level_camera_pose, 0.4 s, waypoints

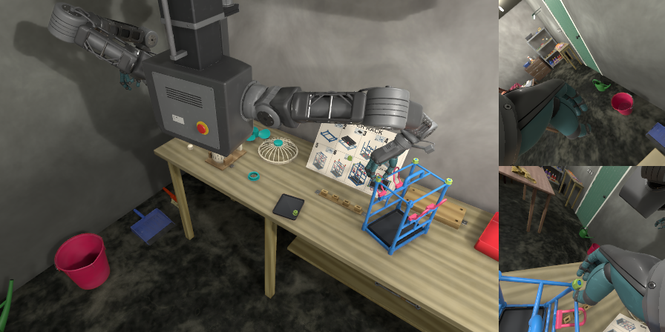R 446 785 891, 0 100 0, -100 0 -9, 28, tips 15 25 124, 24 69 125, 7 68 125, -10 40 66. L -544 625 1367, -1 100 0, 77 1 63, 26, tips 15 -26 124, 24 -68 126, 6 -67 125, -10 -40 66. Base. Camera 1078, -2 63 78, 100 3 0
R612696473500600500400500491028t500500500i500500500m500500500r500500500 L364656592499600500577501563026t500500500i500500500m500500500r500500500 B500500500

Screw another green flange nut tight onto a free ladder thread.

R611696473500600500441500420029t500499500i499501500 L364656592499600500577501563027t500501500i500499500m500499500
